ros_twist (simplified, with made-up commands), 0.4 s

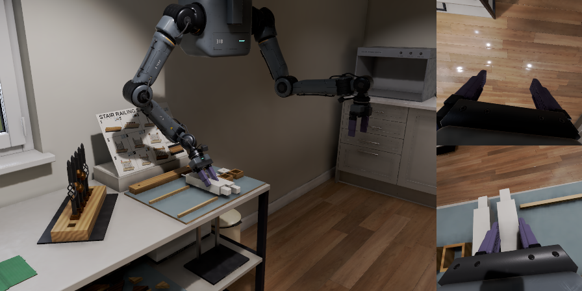R 166 -185 61, 68 7 -73, 11 -99 0, 40. L 550 332 276, 0 0 -100, 0 100 0, 94. Camera 1301 -1176 698, -71 64 -30, 67 74 0

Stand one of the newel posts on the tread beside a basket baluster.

right_twist: {linear: {x: -0.002, y: -0.100, z: 0.146}, angular: {x: -0.14, y: 0.25, z: 0.12}}
right_gripper: {position: 0.028}
left_twist: {linear: {x: 0.000, y: 0.000, z: 0.000}, angular: {x: 0.00, y: 0.00, z: 0.00}}
left_gripper: {position: 0.094}
